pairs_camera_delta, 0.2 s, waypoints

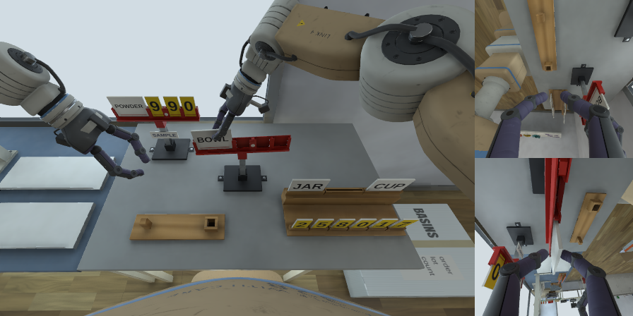R -59 -74 549, -50 61 62, 4 73 -69, 18, tips 0 -17 146, 0 17 147. L -216 14 444, 50 58 64, 3 -75 66, 20, tips 0 19 146, 0 -18 146. Base. Head 0 53. Camera 647, 0 -60 -80

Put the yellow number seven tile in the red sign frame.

R: position x=+7 y=-11 z=-15 thumb thumb_x=+0 thumb_y=+0 thumb_z=+0 index index_x=+0 index_y=+0 index_z=+0 | L: position x=+0 y=+0 z=+0 rotation rx=+0.0 ry=-0.1 rz=+0.1 grip=+1 index index_x=+0 index_y=+0 index_z=+0 | base forward=+0 left=+0 turn_left=+0.0
